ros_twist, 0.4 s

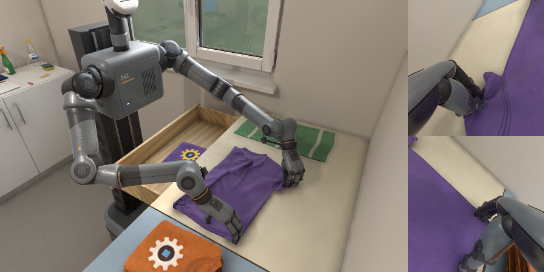R 656 -168 152, 2 1 -100, 98 18 2, 90, tips 17 -7 123, 28 100 124, 6 100 124, -17 100 121. L 745 161 150, 0 0 -100, -80 59 0, 0, tips 15 -37 124, 24 -51 125, 6 -51 125, -13 -48 121. Base. Camera 957 -645 911, -51 65 -57, 80 61 -2

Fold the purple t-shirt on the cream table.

right_twist: {linear: {x: 0.006, y: 0.002, z: 0.004}, angular: {x: 0.00, y: 0.00, z: -0.02}}
right_gripper: {position: 0.075}
right_thumb: {thumb_x: 0.000, thumb_y: 0.025, thumb_z: 0.001}
right_index: {index_x: -0.002, index_y: -0.026, index_z: 0.000}
right_middle: {middle_x: 0.000, middle_y: -0.022, middle_z: 0.000}
right_ring: {ring_x: 0.002, ring_y: -0.022, ring_z: 0.000}
left_twist: {linear: {x: 0.000, y: 0.000, z: 0.000}, angular: {x: 0.00, y: 0.00, z: 0.00}}
left_gripper: {position: 0.000}
left_thumb: {thumb_x: 0.000, thumb_y: 0.000, thumb_z: 0.000}
left_index: {index_x: 0.000, index_y: 0.000, index_z: 0.000}
left_middle: {middle_x: 0.000, middle_y: 0.000, middle_z: 0.000}
left_ring: {ring_x: 0.000, ring_y: 0.000, ring_z: 0.000}
cmd_vel: {linear: {x: 0.000, y: 0.000}, angular: {z: 0.000}}
